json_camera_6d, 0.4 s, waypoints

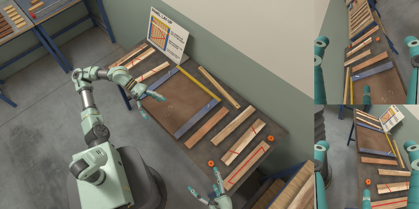R 224 349 892, -31 -55 78, 94 -31 16, 142, tips 0 -82 147, 71 41 147, -71 41 147. L -6 5 1038, 75 65 12, -64 76 -11, 142, tips 0 82 147, 71 -41 147, -71 -41 147. Base. Camera 2163, -8 -47 -88
{"right": {"position": [0.224, 0.349, 0.892], "rotation": [-0.150, -0.779, -0.609, 0.939, -0.306, 0.160], "gripper": 0.142, "thumb": [0.000, -0.082, 0.147], "index": [0.071, 0.041, 0.147], "middle": [-0.071, 0.041, 0.147]}, "left": {"position": [-0.006, 0.005, 1.038], "rotation": [0.164, -0.003, -0.986, -0.636, 0.764, -0.108], "gripper": 0.142, "thumb": [0.000, 0.082, 0.147], "index": [0.071, -0.041, 0.147], "middle": [-0.071, -0.041, 0.147]}, "base": [0.000, 0.000, 0.000]}

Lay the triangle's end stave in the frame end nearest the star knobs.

{"right": {"position": [0.226, 0.344, 0.895], "rotation": [-0.151, -0.782, -0.605, 0.938, -0.306, 0.161], "gripper": 0.142, "thumb": [0.000, -0.082, 0.147], "index": [0.071, 0.041, 0.147], "middle": [-0.071, 0.041, 0.147]}, "left": {"position": [-0.004, 0.001, 1.042], "rotation": [0.165, -0.007, -0.986, -0.637, 0.763, -0.112], "gripper": 0.142, "thumb": [0.000, 0.082, 0.147], "index": [0.071, -0.041, 0.147], "middle": [-0.071, -0.041, 0.147]}, "base": [0.037, 0.063, 0.090]}
